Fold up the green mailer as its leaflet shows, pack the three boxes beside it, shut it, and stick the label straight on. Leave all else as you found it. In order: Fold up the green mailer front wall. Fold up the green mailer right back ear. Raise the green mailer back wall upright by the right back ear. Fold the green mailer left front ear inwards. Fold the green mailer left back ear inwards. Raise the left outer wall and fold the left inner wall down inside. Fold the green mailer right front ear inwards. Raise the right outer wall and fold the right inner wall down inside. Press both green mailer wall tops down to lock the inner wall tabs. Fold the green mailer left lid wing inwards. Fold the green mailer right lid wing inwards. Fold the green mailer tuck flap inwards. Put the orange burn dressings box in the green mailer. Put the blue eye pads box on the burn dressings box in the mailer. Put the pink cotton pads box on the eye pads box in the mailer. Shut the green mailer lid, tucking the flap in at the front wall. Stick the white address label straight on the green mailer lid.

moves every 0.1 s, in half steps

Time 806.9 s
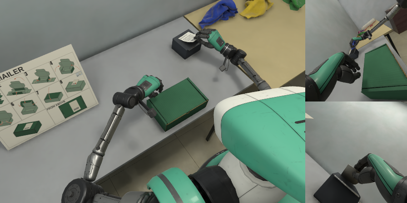C558 R562714482430542558460410517000t516543623i520555625m504552625r488549621l472551609e626696375 L510710396526591532443541429004t515463624i521443626m504443625r488442622l472440609e454686287

R489464512
R491462511i500495498
R494460508r500501500
R497458503
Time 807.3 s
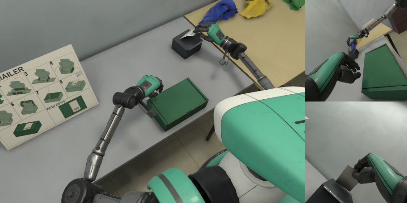C558 R560705484430542558460410517000t516542623i521555625m504552626r488549621l472551609e627694377 L510710396526591532443541429004t515463624i521443626m504443625r488442622l472440609e454686287

R500456500
R503452497
R505462494
hold
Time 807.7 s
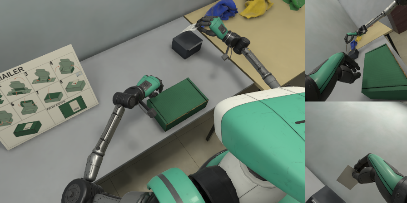C558 R560697484430542558460410517000t516542623i521555625m504552626r488550621l472551609e632692376 L510710396526591532443541429004t515463624i521443626m504443625r488442622l472440609e454686287

R499496498
hold
hold
R493502462499502502500
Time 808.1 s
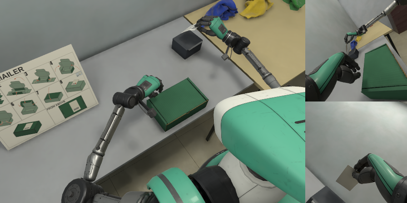C558 R560697483430541558461410517000t516542623i521555625m504552626r488550621l472551609e632692376 L510710396526591532443541429004t515463624i521443626m504443625r488442622l472440609e454686287

R487504424499504502500
R485506409499504502500
R485504409499504504500t500507497i500495498m500496497r500501500
R483506409497504505500t500508497i500494498
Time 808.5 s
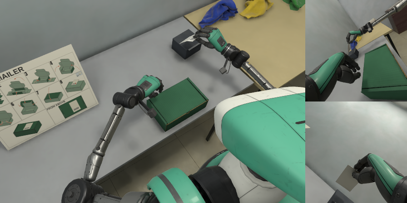C558 R557698464431541560463409520000t516543623i521555625m504552625r488550621l472551609e642700363 L510710396526591532443541429004t515463624i521443626m504443625r488442622l472440609e454686287

R481508410497504503500t500509497
R481506412499504502500t500508497m501495498
R483504411499504504500i499493497
R483506409499504504500
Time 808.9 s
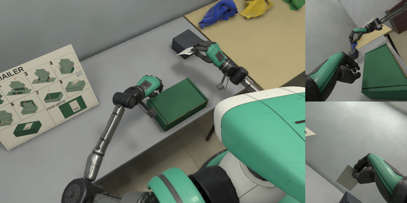C558 R553700445433541562466409523000t516543623i521555625m504552625r488551621l472551609e647706348 L510710396526591532443541429004t515463624i521443626m504443625r488442622l472440609e454686287

R483506409499504502500
R483506411497504503500
R481506412497504505500
R481506412499504502500
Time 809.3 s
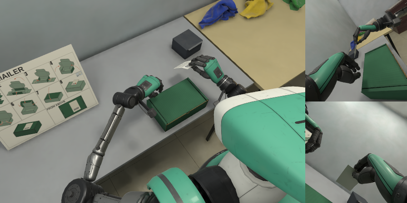C558 R549702425435541564468409526000t516543623i521554625m504552625r488551621l472551609e646712331 L510710396526591532443541429004t515463624i521443626m504443625r488442622l472440609e454686287

R483506411499504502500
R483506409499504502500
R481506410497504503500
R481508410497504505500
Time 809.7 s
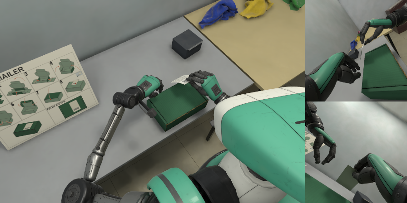C558 R545704405436541565470409528000t516543623i521554625m504552625r488551621l472551609e641714310 L510710396526591532443541429004t515463624i521443626m504443625r488442622l472440609e454686287

R483506417499504504500
R491502449
R497500484500500500500
hold
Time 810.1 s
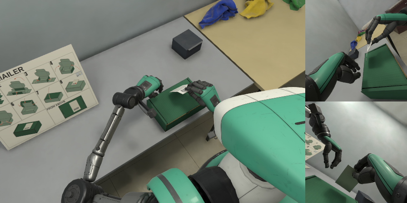C558 R543704396437540567472409529000t516543623i521554625m504552625r488551621l472551609e636712295 L510710396526591532443541429004t515463624i521443626m504443625r488442622l472440609e454686287

hold
hold
hold
hold
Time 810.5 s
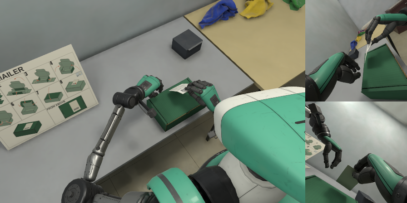C558 R543705396437541566472409529000t516543623i521554625m504552625r488551621l472551609e636712296 L510710396526591532443541429004t515463624i521443626m504443625r488442622l472440609e454686287

L499500498
hold
hold
hold
R495514504501500496500
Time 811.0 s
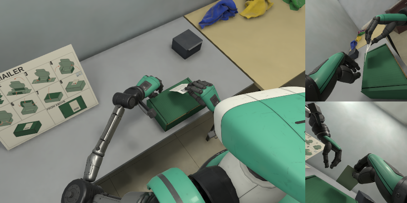C558 R543705396437541566472409529000t516543623i521554625m504552625r488551621l472551609e636712296 L510710396526591532443541429004t515463624i521443626m504443625r488442622l472440609e454686287

R492526509504500493500e483506499
R495530504505500494500e480504489
R501532496
R506532492 L503498503
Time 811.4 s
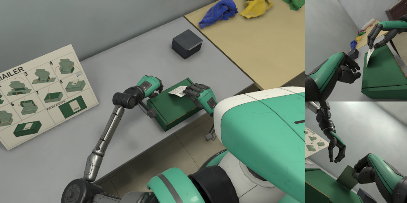C558 R542711397439542567468409527000t516543623i521554625m504552625r488551621l472551609e633713294 L510710396526591532443541429004t515463624i521443626m504443625r488442622l472440609e453686287

R509530489 L511500507
R507528489 L531504520
R506526492 L553504536
R505524494 L572506549
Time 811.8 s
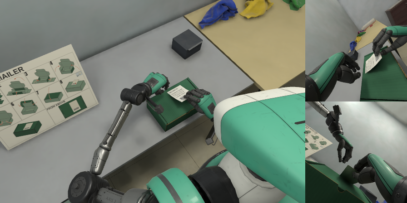C558 R544718394439542567468409527000t516543623i521554625m504552625r488551621l472551609e630712290 L518711402526591531443541429004t515463624i521443626m504443625r488442622l472440609e457688293

R505522496 L580510555
R503518497 L573518547501498502500e540510557
R501514498 L556524533
R501508498 L532536515502498499500
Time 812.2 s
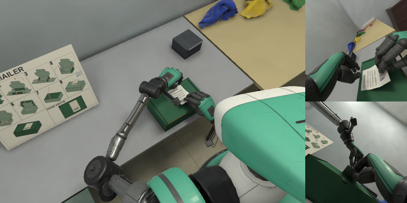C558 R544722394439542567468409527000t516543623i521554625m504552625r488551621l472551609e629711288 L533716411525592532443540428004t515463624i521443626m504443625r488442622l472440609e466691305

L513546500
L503544497
L501534498
L500518500
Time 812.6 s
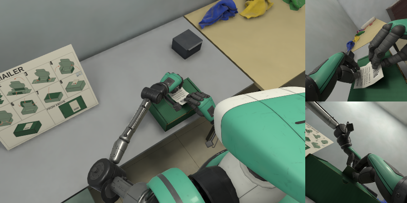C558 R544722394439542567468409527000t515543623i521554625m504552625r488551621l472551609e629711288 L534723410525591532444541428003t515461624i521443626m504443625r488442622l472440609e468694304

L499510498t500503501
L500496500t500505501
L501484498t500506502
Rm500494497 L510484486t500506502
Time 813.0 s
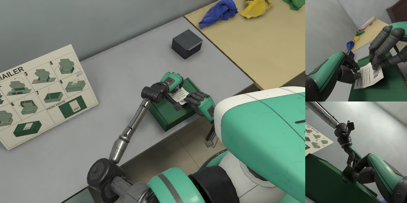C558 R544722394439542567468409527000t515543623i521554625m504552625r488551621l472551609e629711288 L534722410525591532443541428005t515463624i521443626m504443625r488442622l472440609e468694304

L519492473t500501500
L520500471t500498500
L516506476t500498499
L509516487
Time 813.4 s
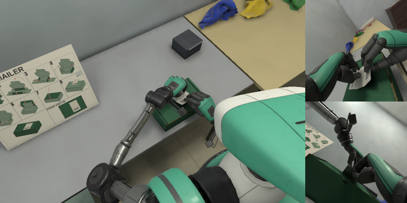C558 R544722394439542567468409527000t515542623i521554625m504552625r488551621l472551609e629711288 L537722404525591532444541428004t514462624i521443626m504443625r488442622l472440609e467696301

L503520495
L502516499
R500498500502500499500 L502512499t502505502
Lt502507503
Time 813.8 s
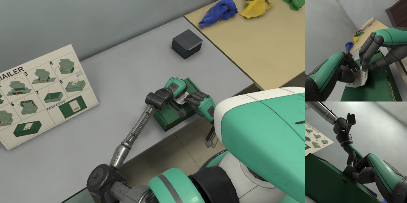C558 R544722394439542567468409527000t515542623i521554625m504551625r488551621l472551609e629711288 L537723404525591533444541428000t514458622i521443626m504443625r488442622l472440609e467696300

Lt502509503
Rt500506498i500495498m500497498 Lt502510503
Rt500502499i500498499m500499499 Lt503511503
Rt500499500i500501500m500501500l500501500 Lt503512503
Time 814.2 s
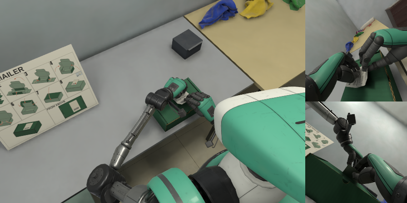C558 R544722394439542567468409527000t515541624i521555625m504552625r488551621l472551609e628711288 L538723404525591533444541428000t514458623i521443626m504443625r488442622l472440609e467696300

Rt500499500i500501500m500501500r500502500l500502500 Lt503513504
Rt500499500i500502500m500502500r500503500l500503500 Lt503513504
Rt500500499i500503500m500503500r500503500l500503500 Lt502514503
Rt501497499i500506500m500507500r500507500l500506500 Lt502514503
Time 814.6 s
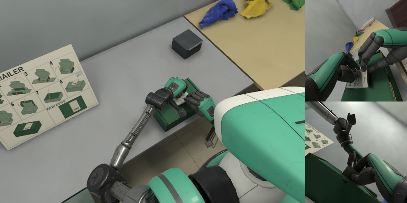C558 R544722394439541567468409527006t515535624i521558625m504554625r488554621l473555609e628711288 L538723404525591533444541429002t516461624i521443626m504443625r488442622l472440609e468696300

Rt500497499i500504500m500508500r500508501l500507500 Lt501514503
Rt500497500i500502501l500507500 Lt501514503
Rt500498500l500505500 Lt501515503
Rl500503500
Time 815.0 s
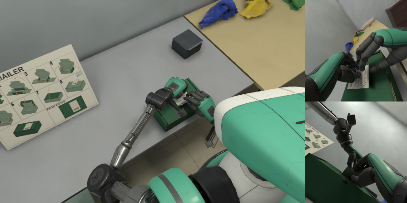C558 R544722394439541567468409527015t516531624i521561626m504561625r488561622l473563609e628711288 L538723404525591533444542429003t516461624i521443626m504443625r488442622l472440609e468696300

Rt499499500 Lt500515502
Ri500501500 Lt500516502
Rr499501500
hold
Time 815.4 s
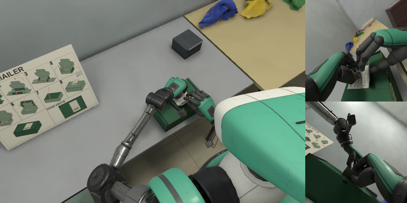C558 R544722394439541567468409527016t515531624i521562626m504562625r488562622l473564609e628711288 L538723404525591533444542429005t516463624i521443626m504443625r488442622l472440609e468696300

R500500500
R506498492 Lt499515503
R512498486t499500501
R516494485t499502500
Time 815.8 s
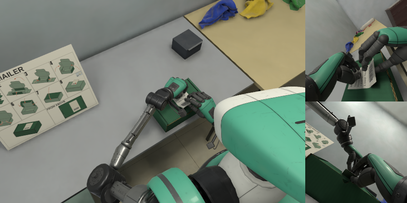C558 R546722392439542567468409527019t515527625i521562626m504562625r487562622l473564609e629710286 L538723404526591533444542429006t518464624i521443626m504443625r488442622l472440609e468696300

R521492485498500499500t499504500 Lt498514503
R536488495494496495500t499506499 Lt495513503
R553482509492492494500t499507498 Lt492512503
R570474525489490491500t498508498 Lt491512502
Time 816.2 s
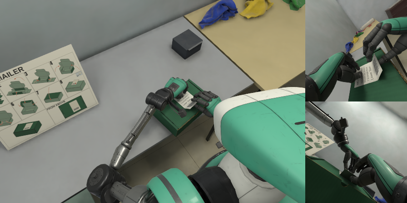C558 R552720391438546564465411529020t517527626i521562626m504562625r487562622l473564609e639707288 L538722404526591532444542428006t521464625i521443626m504443625r488442622l472440609e468696300

R580470536486488488500 Lt489513502
R584464541485488486500t496510497 Lt489514501
R586464541485488486500t496511497 Lt489516502
R584466541485486486500t497508497 Lt491516502
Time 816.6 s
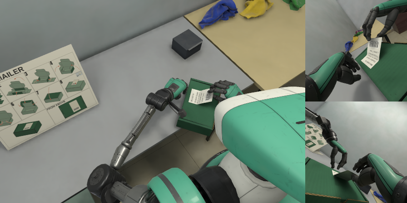C558 R573713400438559551453419535011t514535623i521562626m504562625r487562622l473564609e666694304 L538724404525591532444541428015t510473626i521443626m504443625r488442622l472440609e468696300

R575470540486488488500 Lt500500499
R545480524491492492500t499500500 Lt505490499
R515492508497498497500 Lt506489499
Rt500498501 Lt504493499
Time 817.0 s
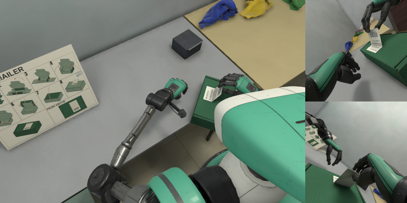C558 R581709404438565545447424537011t513536623i521562626m504562625r487562622l473564609e677681313 L538724404525591532444541428007t514465625i521443626m504443625r488442622l472440609e468697300

Rt501498501
Rt502497501
hold
Rt501497501
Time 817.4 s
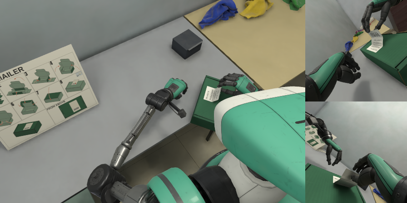C558 R581709404438564545447424537013t514533624i521562626m504562625r487562622l473564609e677681312 L538724404525591532444541428005t515463625i521443626m504443625r488442622l472440609e468696300

Rt501498500
Rt501498500
hold
L500496500
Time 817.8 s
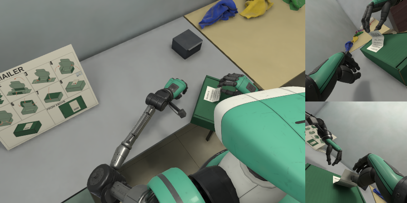C558 R581709404438564545447424537016t515531624i521562626m504562625r487562622l473564609e677681312 L538724404525591532444541428005t515463624i521443626m504443625r488442622l472440609e468696300

L500482500
L504472501500498500500
L525482501500490500500
L544496501500482500500
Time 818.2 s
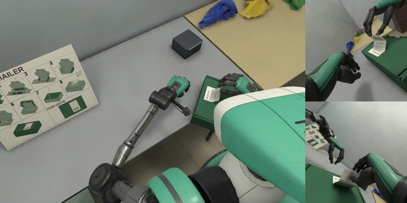C558 R581709404438564545447424537016t515531624i521562626m504562625r487562622l473564609e677681312 L540720404524591533446541426005t515463624i521443626m504443625r488442622l472440609e469697301

Rt500501500 L551500501500478500500
L551500503500476500500
L551500503500476500500
L551500501501476502500
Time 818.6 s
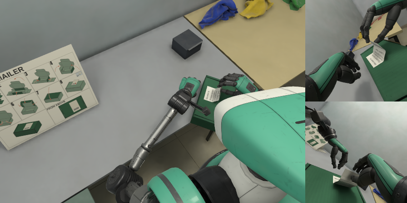C558 R581709404438564545447424537015t515532624i521562626m504562625r487562622l473564609e677681312 L552721405518591536461540417005t515463624i521443626m504443625r488442622l472440609e481705302

L551500501501476502500
L553500503500476500500
L551500503500476500500
L551500503502476501500
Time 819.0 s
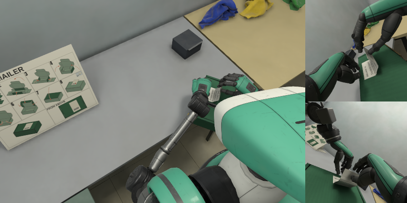C558 R581709404438564545447424537015t515532624i521562626m504562625r487562622l473564609e677681312 L563720405511591539477540411005t515463624i521443626m504443625r488442622l472440609e496711303

L551500503502476501500e562508512
L551502501501478502500e551498522
R500498500 L547502502500478500500e540490528
L540504502500480500500e530486529
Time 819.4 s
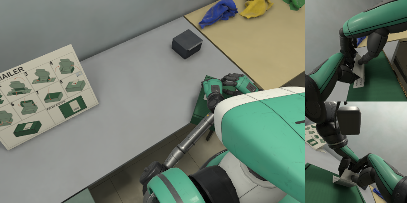C558 R581709404439565545447424538013t515532624i520559625m504561624r487562622l473564609e677681312 L573721406504591541493541409005t515463624i521444625m504443625r488442622l472440609e508711307

Rt499500500 L527514500e512490519
Ri501504501m501502501 L516520499501498502500e501494510
Ri502507502m501504502 L510516497i500499500
Ri502510502 L508510498
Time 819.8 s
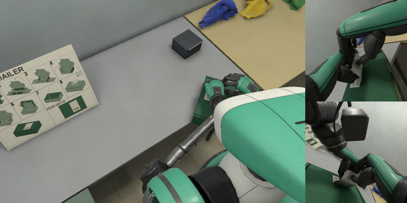C558 R582710404439564545448424538010t514532624i520554624m504558624r487562622l473564609e676681312 L574722406505591542498542409003t515462624i521443625m504443625r488442622l472440609e508710308

Ri502511502m500505502 L510498499e496486522
Ri502513503m500506503 L514486498t500502501e490476535
Ri502514503 L525486494t500501500e497474537
Rt501500500i502513503m501505502 L540494488i501499500e508476533
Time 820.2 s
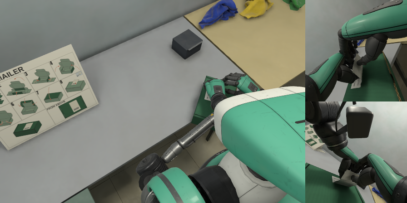C558 R583709404438564546449423538012t514532624i521557624m504560625r487562622l473564609e676681311 L575721406505591541499541409005t515463624i521443625m504443625r488442622l472440609e505707312

Ri502513503 L546500486e515482529
Ri502516503m501507502 L548504485e520484525
Ri503518503 L542510487e517486522
Ri503521504m500510504 L536514487500506515500e517486520
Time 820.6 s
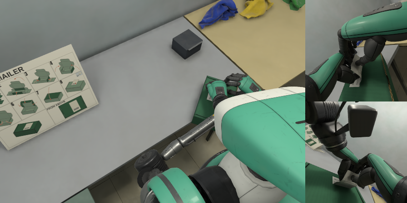C558 R584710404438563546449423538009t515531624i521553623m504557623r487562622l473564609e676681309 L578722405508591541501541409004t514462624i521443625m504443625r488442622l472440609e504705315

Ri503523505m500511505 L534514488e520490517
Ri503525504m500513505 L532508488e522490518
Ri503527504m501514505 L533494490t501503501e517480528
Ri503528504m501515505 L536484489t501504501e514468540
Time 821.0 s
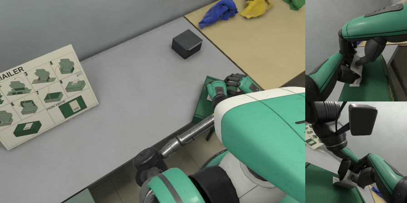C558 R584710404438563546449423538009t515531624i521554623m504557623r487562622l473564609e676682309 L577722405509591540501540408004t515462624i521443625m504443625r488442622l472440609e502704316

Rt500501500i504529504m501515505 L551486482t501502501e522466544
Ri504528503m501514505 L566492476i501500500e536470541
R500500500500500500500i504529503m501515506 L500500500500500500500t500501500m500499500l500499500e500500500
R496498501i504531503m501516506 L496498501t500501500e500504494
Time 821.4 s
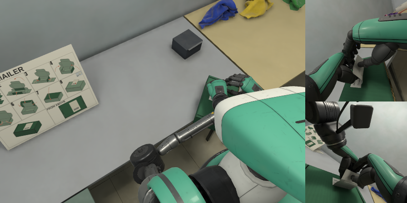C558 R586709403437562547451421538018t515532624i522565626m504565626r487562622l473564609e675682306 L579720405515591539504539408006t515464625i521442625m504443625r488442622l472440609e499701318

R489500504 Li500500501e511496507
Ri501515501m499495498
Ri501513501m499493497 Li500501500
Ri501511501m500492497 Li500502499
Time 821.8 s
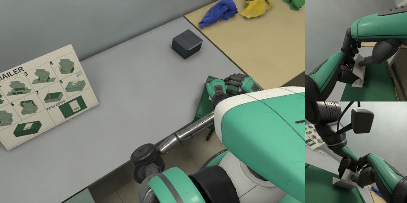C558 R586710404437562547450422538021t515532624i522569626m504566627r487562622l473564609e675682307 L577721405511591539504539408008t515464624i521441626m504442625r488442622l472439609e500701319

Ri501510501m500495498
Rt499500500i501509501m500497499 L505500496
Ri501508502 L498502501e491488511
Ri501507501 L491502505i500501499e483482513
